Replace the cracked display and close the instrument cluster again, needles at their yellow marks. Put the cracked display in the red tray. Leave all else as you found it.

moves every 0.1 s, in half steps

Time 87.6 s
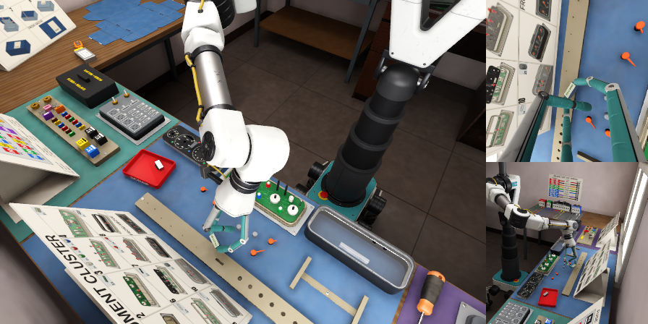C551 R484656315461589476576546546050t500545664i522511701m478511701e486562411

R522512450458420556500
R519516458465438539500
R515520471476458524500
R509514484486478512500
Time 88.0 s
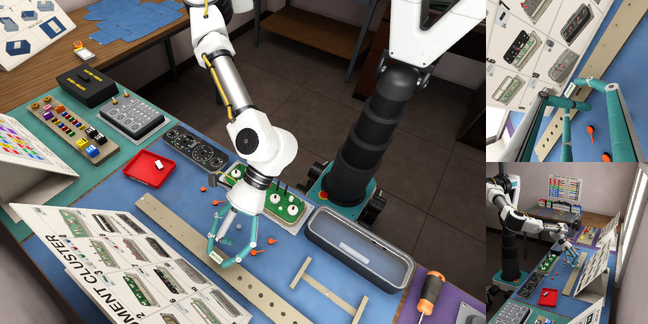C551 R486658306456572446545569556050t500545664i522511701m478511701e484565417

hold
hold
R502498501
hold
hold
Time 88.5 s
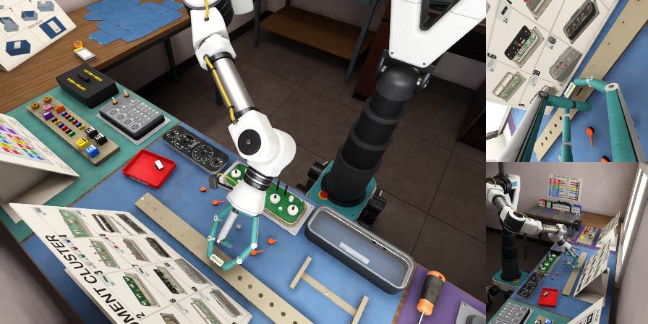C551 R486659305457570444543571556050t500545664i522511701m478511701e484566418

R505500506503500497500
R505504510506502495500
R505508510508502496500
R504512508506500495500e500494494
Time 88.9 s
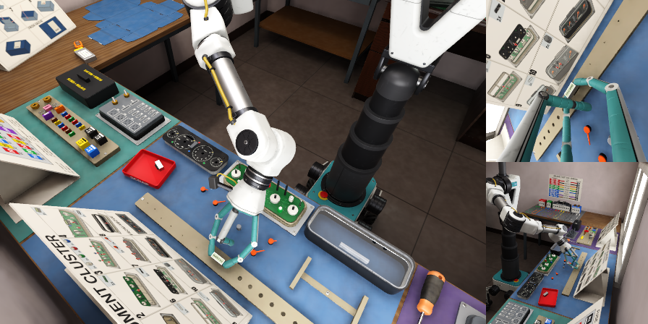C551 R487660307458573446545569557050t500545664i522511701m478511701e484566418

R503512503505500497500e502498494
R501512503e501500496
hold
R504504501
